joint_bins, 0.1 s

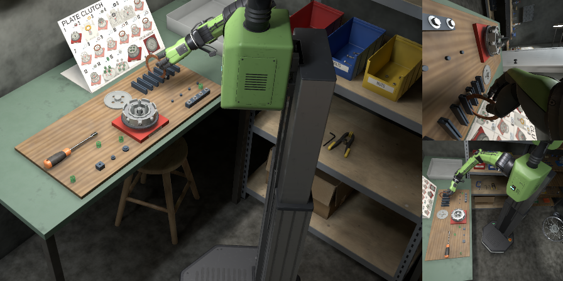R joints -37 64 70 32 -3, 346 -575 963, 63 -40 -67, 55 83 2, 14, tips 15 32 124, 24 61 126, 6 61 125, -10 40 66. Torso joints 893. Base. Camera 166 1281 2317, -1 -73 -69, -100 -2 4

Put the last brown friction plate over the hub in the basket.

128 128 128 127 128 37 128 128 128 128 128 128 128 128 128 128 128 128 128 128 128 128
